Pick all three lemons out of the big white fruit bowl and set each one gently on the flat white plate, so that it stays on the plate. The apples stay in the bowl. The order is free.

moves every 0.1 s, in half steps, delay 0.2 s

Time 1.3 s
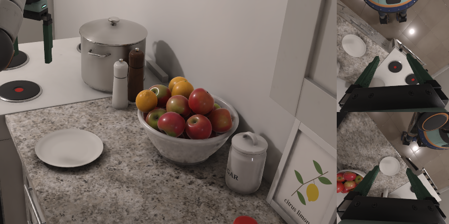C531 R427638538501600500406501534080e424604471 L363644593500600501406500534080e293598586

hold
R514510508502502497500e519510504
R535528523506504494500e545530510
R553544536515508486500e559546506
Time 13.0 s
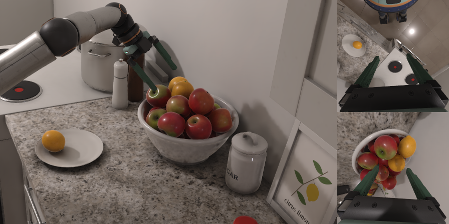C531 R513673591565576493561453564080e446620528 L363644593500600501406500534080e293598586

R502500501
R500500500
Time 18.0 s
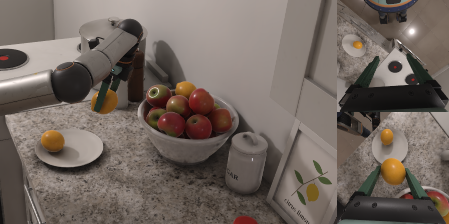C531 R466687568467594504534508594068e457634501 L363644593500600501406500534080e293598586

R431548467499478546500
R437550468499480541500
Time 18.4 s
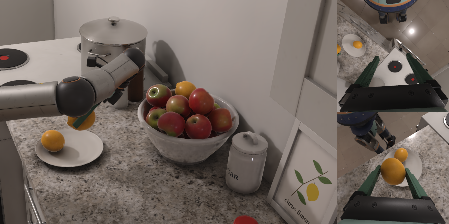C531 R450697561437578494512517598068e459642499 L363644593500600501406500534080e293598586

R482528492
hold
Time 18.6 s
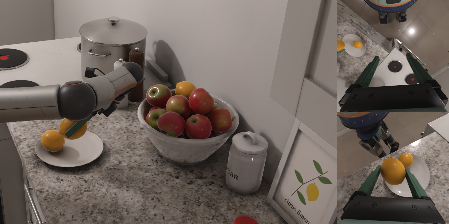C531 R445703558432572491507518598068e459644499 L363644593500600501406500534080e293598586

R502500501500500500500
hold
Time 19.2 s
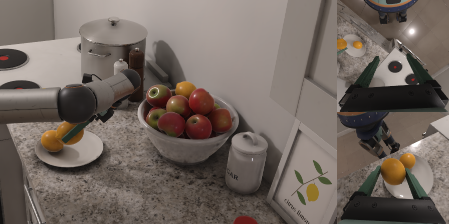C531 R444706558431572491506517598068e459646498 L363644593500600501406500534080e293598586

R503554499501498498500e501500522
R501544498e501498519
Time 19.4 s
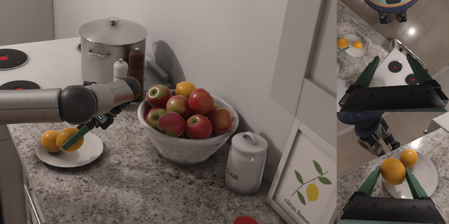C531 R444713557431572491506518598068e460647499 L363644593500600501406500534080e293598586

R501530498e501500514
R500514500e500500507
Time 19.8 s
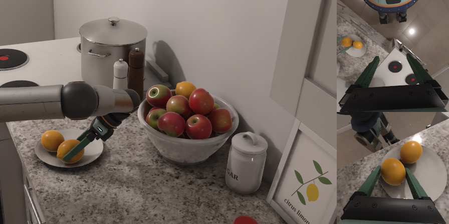C531 R444721557431572491505517598068e460647503 L363644593500600501406500534080e293598586

hold
R500500500500500500512
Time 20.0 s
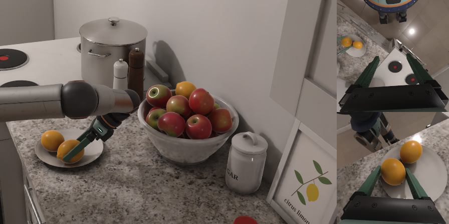C531 R444721557431572491505517598068e460646504 L363644593500600501406500534080e293598586

hold
hold
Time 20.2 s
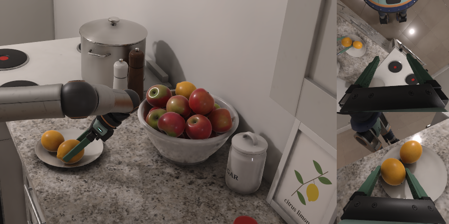C531 R444721557431572491505517598068e460646504 L363644593500600501406500534080e293598586

hold
R502496501
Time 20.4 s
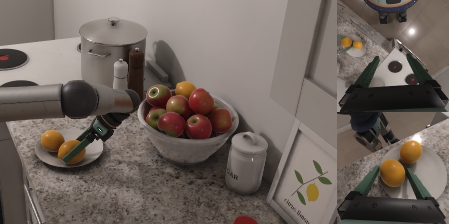C531 R444721557431572491505517598080e460646504 L363644593500600501406500534080e293598586

R512470507
R525442517500502500500
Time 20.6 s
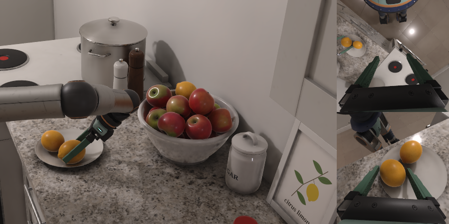C531 R444721557431572491505517598080e460646504 L363644593500600501406500534080e293598586

R539426528502512497500
R552424535502522492500
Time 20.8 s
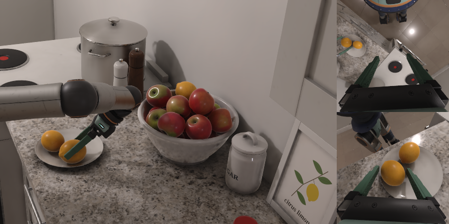C531 R446717558431572491505517598080e460646504 L363644593500600501406500534080e293598586

R556434535503536488500
R555444537505548484500
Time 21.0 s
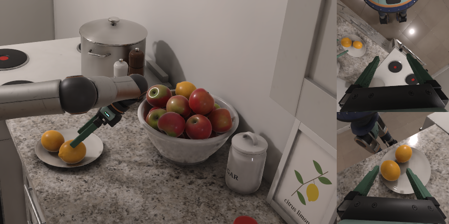C531 R451708562433574496512516598080e459643504 L363644593500600501406500534080e293598586

R555454537506554482500
R557458538506556482500
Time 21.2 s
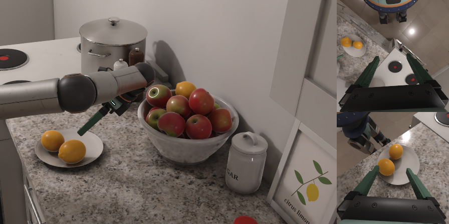C531 R457701566437577507528514595080e459641502 L363644593500600501406500534080e293598586

R560462537504554481500
R561462538504554481500
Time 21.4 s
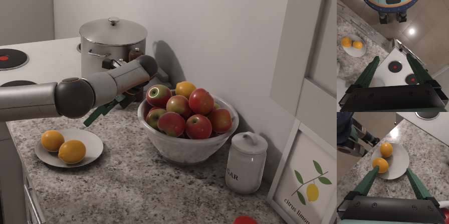C531 R464696569445581522548509587080e458642497 L363644593500600501406500534080e293598586

R564464537506554482500
R566466538507554481500e500504488
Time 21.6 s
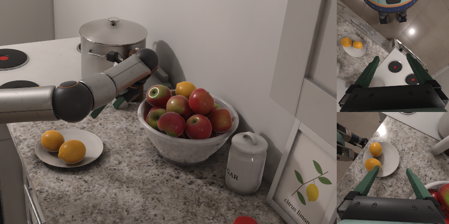C531 R471692573457584533565504576080e458642494 L363644593500600501406500534080e293598586

R567468539505554480500e497494494
R568470537504554481500
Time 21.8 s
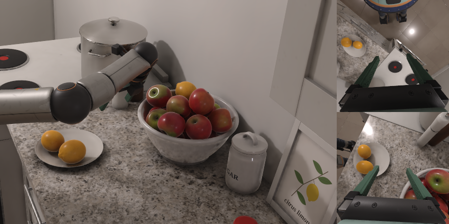C531 R478688577471586543580497561080e458642492 L363644593500600501406500534080e293598586

R568470535504554481500
R569472536507556481500
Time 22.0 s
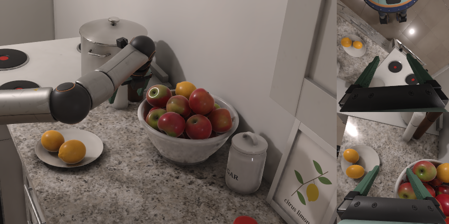C531 R485684582486586549590490543080e457641491 L363644593500600501406500534080e293598586

R569474536507556481500
R570476534504554481500
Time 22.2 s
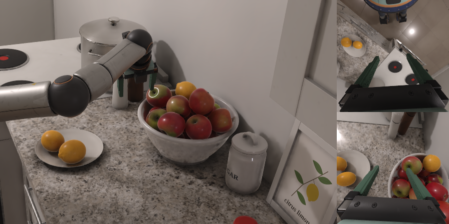C531 R493681585503586551596483523080e457638492 L363644593500600501406500534080e293598586

R572478535504554481500
R572480535506552482500
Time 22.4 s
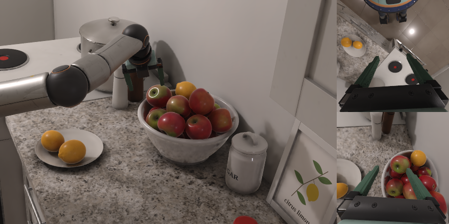C531 R500678589520584551597476503080e456633495 L363644593500600501406500534080e293598586

R569488533505540487500
R561496531503526490500
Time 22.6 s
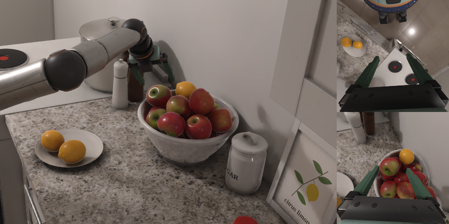C531 R508675593535581546594469483080e454627501 L363644593500600501406500534080e293598586

R536500521501514494500
R511500509
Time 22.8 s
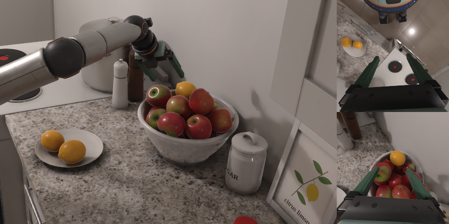C531 R515674597545579543589466470080e452623508 L363644593500600501406500534080e293598586

hold
hold
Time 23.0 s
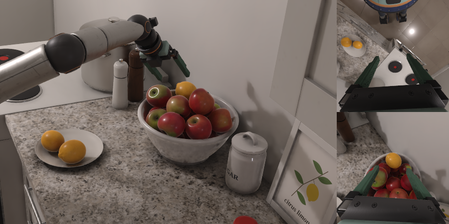C531 R518675599547578541587464467080e451623514 L363644593500600501406500534080e293598586

R510486499491484492500
R521472500480468483500
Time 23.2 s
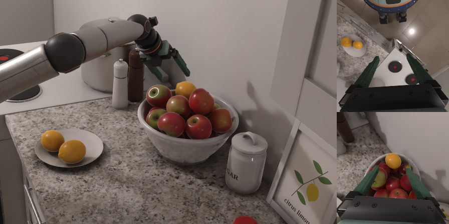C531 R518674599548578541587464467080e451623514 L363644593500600501406500534080e293598586

R522470501470456476500
R520474505466448471500
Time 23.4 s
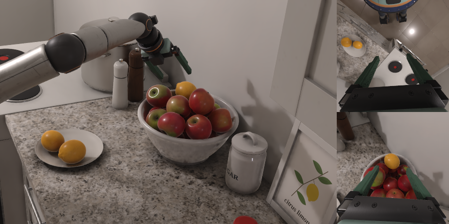C531 R520672599547578541588459476080e451623515 L363644593500600501406500534080e293598586

R519484504465446468500
R516492505464444467500
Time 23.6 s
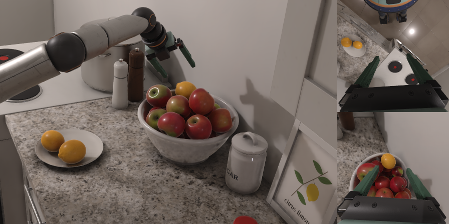C531 R522669599548578540586449497080e451624517 L363644593500600501406500534080e293598586

R513500505463442469500
R510508506461442468500
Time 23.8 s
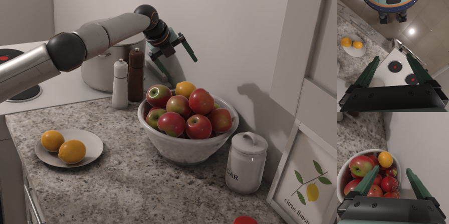C531 R524668600549578540577440522080e451624519 L363644593500600501406500534080e293598586

R505518507464444467500
R500526507464444467500
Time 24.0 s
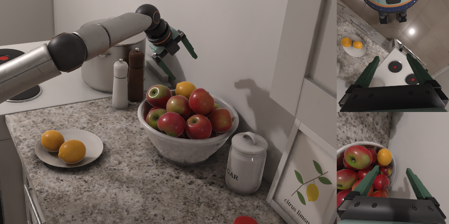C531 R525668601549578539562437546080e451625520 L363644593500600501406500534080e293598586

R497536505464444470500
R494540506466446471500
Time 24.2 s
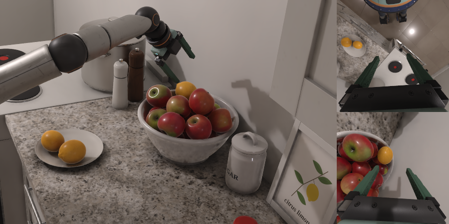C531 R525670601551577539543438566080e452626521 L363644593500600501406500534080e293598586

R492544507470454476500
R488542505476466481500
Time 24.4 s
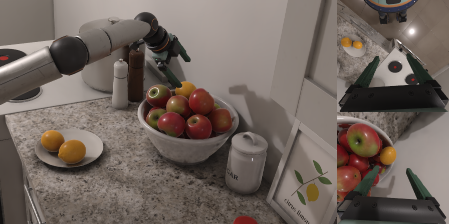C531 R525674602551576539520445581080e452627521 L363644593500600501406500534080e293598586

R492526502488482489500
hold
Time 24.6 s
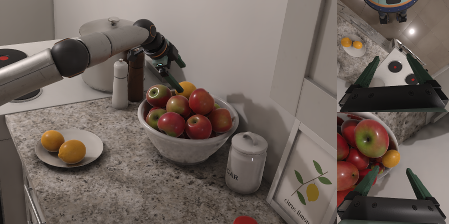C531 R524679603552576539502453588080e453629520 L363644593500600501406500534080e293598586

hold
hold
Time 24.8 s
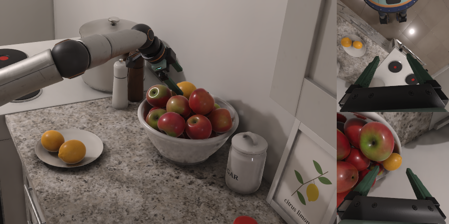C531 R523681603552575540496456590080e453629519 L363644593500600501406500534080e293598586

R507518508499502502500
R515536518498504503500
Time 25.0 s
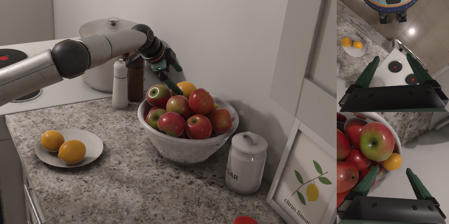C531 R523681603552575540496456590080e453629519 L363644593500600501406500534080e293598586

R522546522498506503500
R526544520499506502497
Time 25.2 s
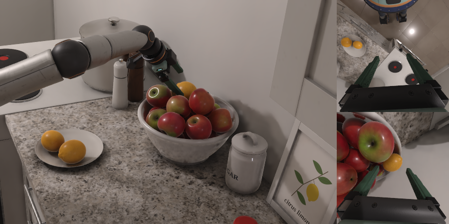C531 R524684604552576539497456590080e453630521 L363644593500600501406500534080e293598586

R521534515
R516524512
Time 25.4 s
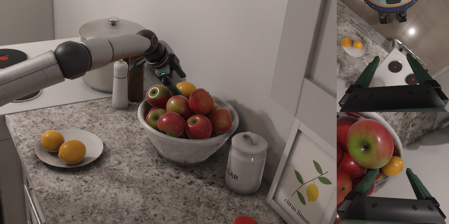C531 R527689607552577537500457590080e453633526 L363644593500600501406500534080e293598586

R510512506
hold
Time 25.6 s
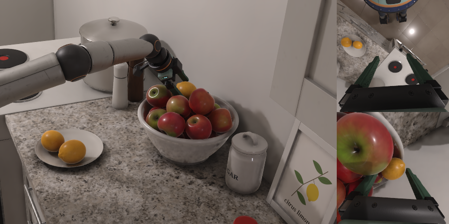C531 R529693608552577537501457590077e453637531 L363644593500600501406500534080e293598586

R500500500498500499500
R500500500498500499497
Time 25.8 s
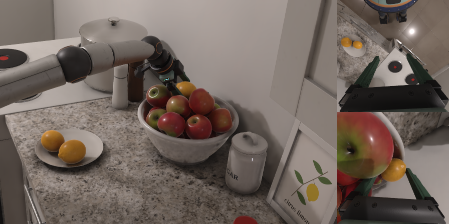C531 R530694609552577537501457590077e453639533 L363644593500600501406500534080e293598586

R500500500
R500500500500500500497
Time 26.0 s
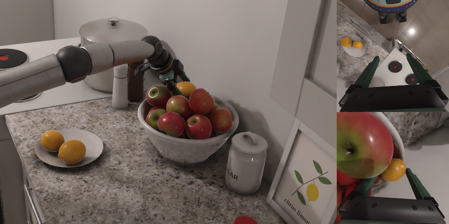C531 R530694609552577536500457590077e453639533 L363644593500600501406500534080e293598586

hold
R500500500500500500497
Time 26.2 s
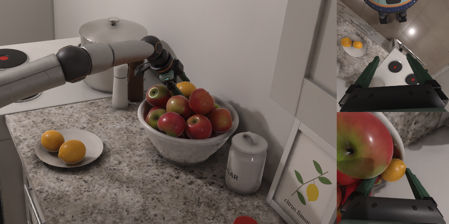C531 R530694609552577536500457591072e453639533 L363644593500600501406500534080e293598586

hold
R500500500500500500497
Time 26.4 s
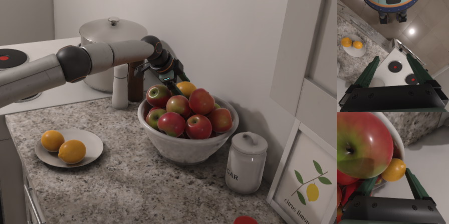C531 R530694609552577536500457591071e453639533 L363644593500600501406500534080e293598586

hold
R500498500500500500497
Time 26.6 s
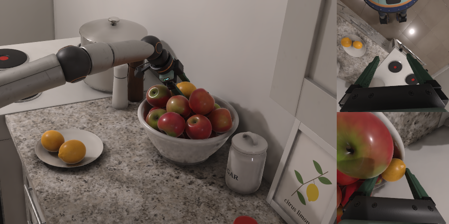C531 R530694609552577536500458591069e453639533 L363644593500600501406500534080e293598586

R500498500500500500497
R500498500502500501497
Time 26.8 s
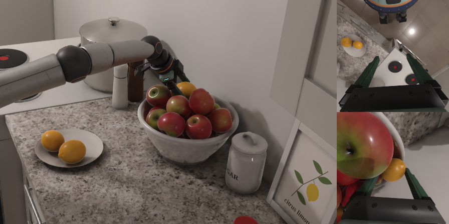C531 R530694609552577536500458591068e453639533 L363644593500600501406500534080e293598586

R500498500502500501497
R500500500500500500497
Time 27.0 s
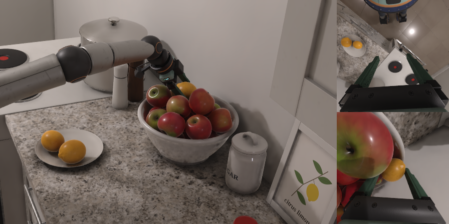C531 R530694609552577536500458591068e453639533 L363644593500600501406500534080e293598586

R500500500500500500497
R498496499500500500497
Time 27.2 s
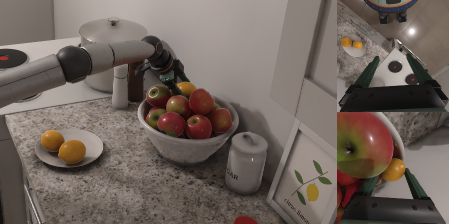C531 R530694609552577537501457590067e453639533 L363644593500600501406500534080e293598586

R493478496500500500497
R486454492
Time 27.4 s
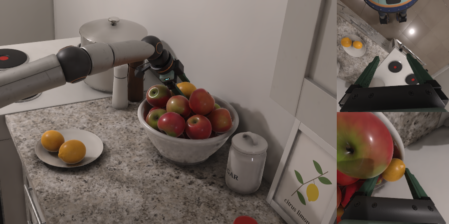C531 R530694609552577536501457590067e453639533 L363644593500600501406500534080e293598586

R476432486498500499497e500460465
R463420481495496501500
